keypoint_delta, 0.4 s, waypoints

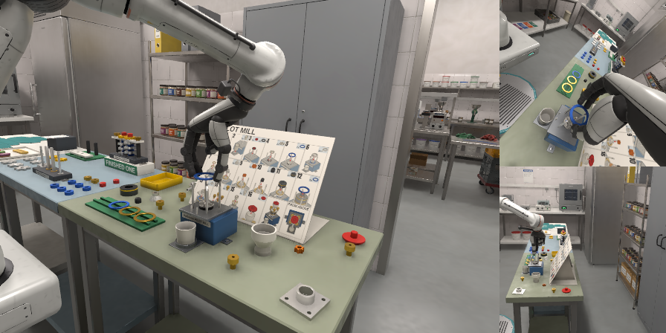R -101 197 702, -3 100 -3, -82 -1 57, 54, tips 22 29 176, 34 104 178, 9 104 178, -14 61 79, -31 59 72. Base. Camera 371, 1 25 97, 100 -5 0

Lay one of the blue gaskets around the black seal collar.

R501523501487500509511501493t500507499i500498500m500496499r500500500l501500500 B500500500
